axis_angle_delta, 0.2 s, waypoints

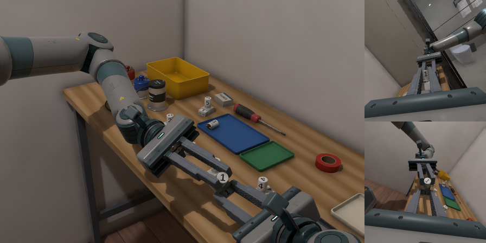R 627 165 925, -49 83 -27, 76 56 34, 29. L 608 163 967, 73 -68 0, -61 -66 -44, 20. Camera 584 -402 1392, -7 87 -49, 100 8 1

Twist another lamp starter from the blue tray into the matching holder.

right position: 0.1 -0.2 0.2; rotation: 0.82 0.54 0.20 0.5; gripper: 1.9
left position: 0.0 0.2 -0.1; rotation: 0.25 -0.53 0.81 2.2; gripper: 0.0
